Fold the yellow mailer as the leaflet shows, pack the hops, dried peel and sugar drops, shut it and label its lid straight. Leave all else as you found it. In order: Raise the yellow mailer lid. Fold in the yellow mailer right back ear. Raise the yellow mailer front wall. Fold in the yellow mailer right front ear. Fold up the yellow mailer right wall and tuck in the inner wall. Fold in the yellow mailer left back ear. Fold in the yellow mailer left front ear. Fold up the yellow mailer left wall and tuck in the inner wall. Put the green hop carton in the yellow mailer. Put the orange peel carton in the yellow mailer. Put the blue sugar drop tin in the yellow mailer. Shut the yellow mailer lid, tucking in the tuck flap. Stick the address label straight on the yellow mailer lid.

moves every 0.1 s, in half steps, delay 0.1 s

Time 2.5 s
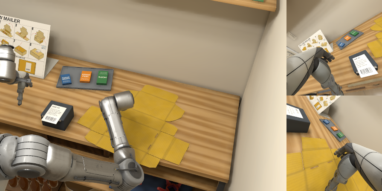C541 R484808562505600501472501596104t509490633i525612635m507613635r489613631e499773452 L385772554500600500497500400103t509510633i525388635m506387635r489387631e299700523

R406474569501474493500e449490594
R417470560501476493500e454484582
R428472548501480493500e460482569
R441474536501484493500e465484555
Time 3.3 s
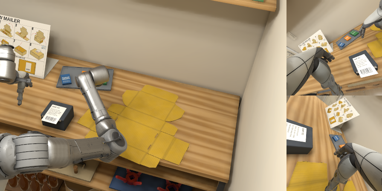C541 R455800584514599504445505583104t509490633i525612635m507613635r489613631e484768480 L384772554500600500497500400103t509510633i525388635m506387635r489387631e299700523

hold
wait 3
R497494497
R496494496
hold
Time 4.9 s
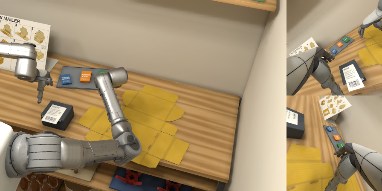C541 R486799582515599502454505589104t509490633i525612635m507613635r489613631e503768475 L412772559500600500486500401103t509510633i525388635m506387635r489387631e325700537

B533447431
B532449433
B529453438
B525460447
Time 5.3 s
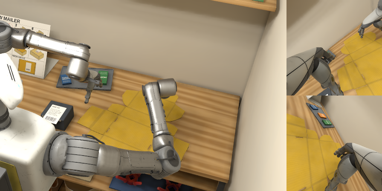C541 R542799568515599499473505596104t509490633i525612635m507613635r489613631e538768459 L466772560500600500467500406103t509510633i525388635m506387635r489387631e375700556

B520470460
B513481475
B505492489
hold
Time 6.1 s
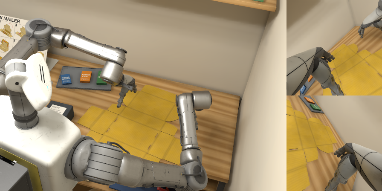C541 R574798552515599498485505599104t509490633i525612635m507613635r489613631e557768446 L498771554500600500455500411103t509510633i525388635m506387635r489387631e408700562

hold
hold
hold
hold
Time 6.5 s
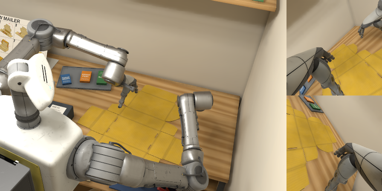C541 R575799552515599498485505599104t509490633i525612635m507613635r489613631e557768446 L499772554500600500455500411103t509510633i525388635m506387635r489387631e408700562

hold
E510499
E535497
E569493
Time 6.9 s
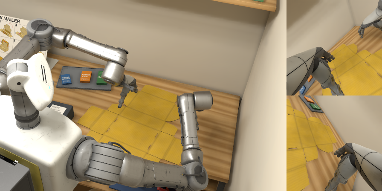C541 R575799552515599497485505599104t509490633i525612635m507613635r489613631e557768446 L499772554500600500455500411103t509510633i525388635m506387635r489387631e408700562

R496496499 E600490
E619489
E620489
E603490
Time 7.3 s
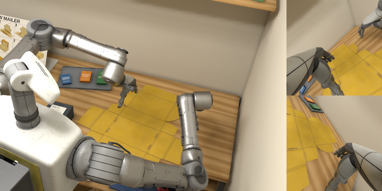C541 R575799552515599497485505599104t509490633i525612635m507613635r489613631e557768446 L499772554500600500455500411103t509510633i525388635m506387635r489387631e408700562

E570493
hold
hold
hold
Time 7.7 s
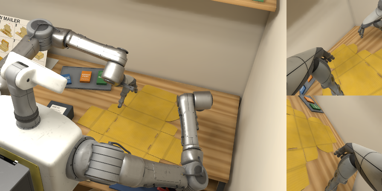C541 R575799552515599497485505599104t509490633i525612635m507613635r489613631e557768446 L499772554500600500455500411103t509510633i525388635m506387635r489387631e408700562

hold
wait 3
Rt501507502i500504498m500501500
Rt505531505i501513495m500513498r499505499
Rt511569499i502528484m499530493r497519493
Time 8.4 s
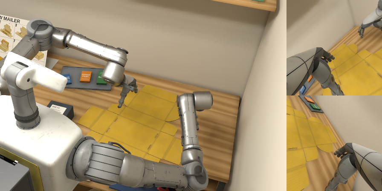C541 R575799552515599497485505599104t509491633i525613635m507613635r489613631e557768446 L499772554500600500455500411103t509510633i525388635m506387635r489387631e408700562

Rt518595477i503534477m499541483r495527488
Rt517586463i503529476m498535481r494534478
Rm499523483r495522484
Rm499511490r498511491
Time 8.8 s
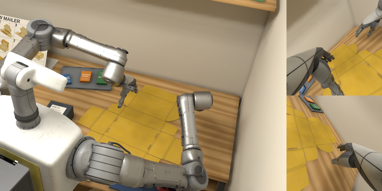C541 R575799552515599497485505599052t525582621i528648613m505654621r484641619e557768446 L499772554500600500455500411103t509510633i525388635m506387635r489387631e408700562

Rt501506494i501499501m500501499
Rt500499500i502492508m500462522r501483513
Rt498491502i502479518m500403513r504431519
Rt498486501i502473520m501385466r507394485
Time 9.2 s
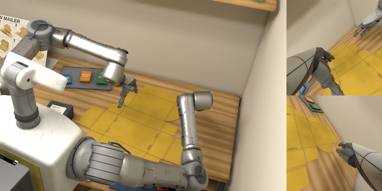C541 R575799552515599498485505599034t530604602i529651608m505656619r482649613e557768446 L499772554500600500455500411103t509510633i525388635m506387635r489387631e408700562

Rt498486500m501421435r506410442
Rt499492497m501473445r504457436
Rt499491498r501494463
Ri500496502m500501494
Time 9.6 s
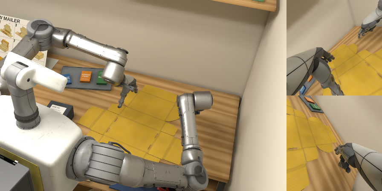C541 R575799552515599497485505599000t529596605i531626628m506543575r489540574e557768446 L499772554500600500455500411103t509510633i525388635m506387635r489387631e408700562

Ri500494503r500500497
L498500497499500498500
Rt500497500 L500504488493498497500
Rt500498500 L504512476484494493500e498510501
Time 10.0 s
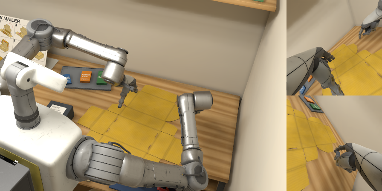C541 R575799552515599497485505599000t528589602i531620631m505543569r489541564e557768446 L499772554500600500455500411103t509510633i525388635m506387635r489387631e408700562

Ri500499500 L510520463472488489500e503516501
Rt500498500 L516526448460482484500e503518501
Rt500498500 L522526435448476480500e501528502
Re497500507 L528524427439470476500e495536503
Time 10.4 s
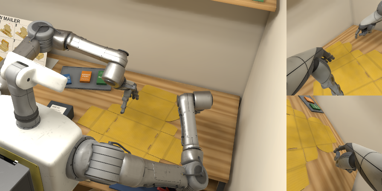C541 R575799552515599498485505599000t528588601i531618631m505543569r489541563e557767446 L502776546508598481462486409103t509510633i525388635m506387635r489387631e408702562

Rt500498501 L537514422428460474500e497538502
L546504421416448474500e492546502
L557488428406438473500e494546501
L566474446400426474500e491552501
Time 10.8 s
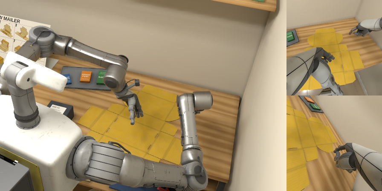C541 R575799552515599497485505599000t528587601i531618631m505543569r489541563e557767446 L511779528535574443482445418103t509510633i525388635m506387635r489387631e408709563

L575462473392416476500e495558499
L581452507385408481500e495562496
L581452545380402484500e494564494
L576456580377396483500e493564492
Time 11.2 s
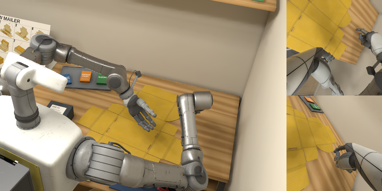C541 R575799552515599498485505599000t527587601i531618631m505544569r489541563e557768446 L529769522580517443503403476103t509510633i525388635m506387635r489387631e408719562

L566468609377394486500e498562489
L550486629378394487500e503562486
L535502638380394486500e511556484
L520520633385396488500e519550481
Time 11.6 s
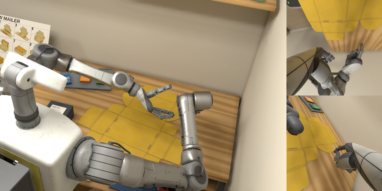C541 R575799552515599498485505599000t527587601i531618631m505544569r489541563e557768446 L545762546598488517480421557103t509510633i525388635m506387635r489387631e408729560

L504536622392400491500e525542480
L489554598397404492500e531536479
L480562575404406495500e538526477
L472570554406408499500e541524475
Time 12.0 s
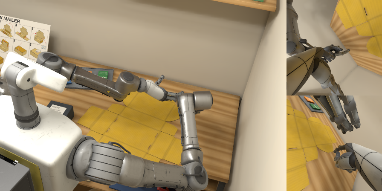C541 R575799552515599497485505599000t527587601i531618631m505544569r489541563e557768446 L547770574562523575427479566103t509510633i525388635m506387635r489387631e413737557

L462572534408408499500e541520475
L456570520408406499500e538518474
L450564514407402498500e538518474
L449558508411400496500e534518475
